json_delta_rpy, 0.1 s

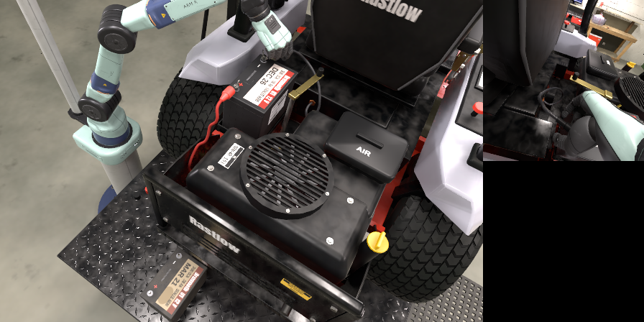R 563 277 1307, -5 32 -95, 98 -15 -10, 18, tips 15 26 124, 15 74 125, 6 45 68, -9 35 72, -21 40 55. Camera 859 -480 1929, -23 50 -83, 84 54 9

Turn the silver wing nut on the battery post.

{"arm": {"position": {"x": -0.2, "y": -0.5, "z": 8.8}, "rotation": {"roll": 0.0, "pitch": -0.1, "yaw": 0.2}, "index": {"index_x": 0.4, "index_y": -2.0, "index_z": -0.3}, "middle": {"middle_x": 0.0, "middle_y": -0.5, "middle_z": 2.6}, "little": {"little_x": 0.0, "little_y": 0.1, "little_z": 1.3}}}
